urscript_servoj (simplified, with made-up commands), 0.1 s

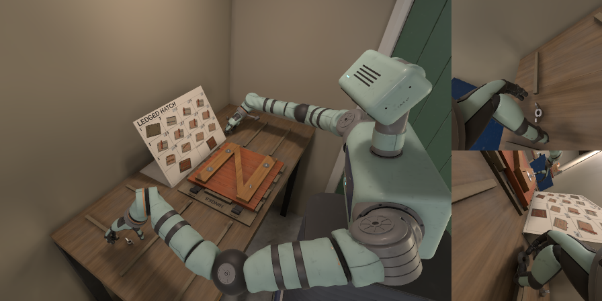R joints 50 63 -22 47 130 -76 -75, 627 -494 10, 35 -6 -93, 45 89 11, 11, tips 15 22 91, 15 55 92, 6 37 56. L joints 73 33 -35 55 52 -86 74, 739 241 34, 0 0 -100, -93 -37 0, 74, tips 12 4 104, 18 -82 105, 3 -83 105. Torso joints 164. Base. Camera 319 568 713, 23 -76 -60, -95 -30 1
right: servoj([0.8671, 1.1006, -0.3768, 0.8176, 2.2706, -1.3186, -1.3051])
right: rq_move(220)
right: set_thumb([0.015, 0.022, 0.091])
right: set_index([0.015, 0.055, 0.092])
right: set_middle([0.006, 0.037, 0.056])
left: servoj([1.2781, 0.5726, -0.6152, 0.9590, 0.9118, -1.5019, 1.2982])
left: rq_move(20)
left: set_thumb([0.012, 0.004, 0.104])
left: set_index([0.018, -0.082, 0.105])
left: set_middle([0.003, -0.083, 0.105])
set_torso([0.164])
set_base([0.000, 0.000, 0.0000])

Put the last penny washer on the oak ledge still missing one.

right: servoj([0.8603, 1.2029, -0.4197, 0.9464, 2.3276, -1.3132, -1.2059])
right: rq_move(255)
right: set_thumb([0.015, 0.025, 0.089])
right: set_index([0.015, 0.051, 0.091])
right: set_middle([0.006, 0.037, 0.057])
left: servoj([1.2766, 0.5754, -0.6135, 0.9667, 0.9135, -1.5069, 1.3013])
set_base([0.000, 0.000, 0.0003])
